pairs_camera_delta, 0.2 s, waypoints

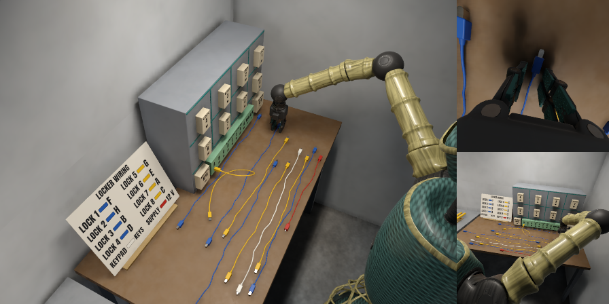R 258 -134 1893, 6 62 78, 90 31 -32, 32. Base. Camera 1265, 0 -71 -71

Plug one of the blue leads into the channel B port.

position x=+0 y=-1 z=+0 grip=-32 | base forward=+0 left=+0 turn_left=+0.0
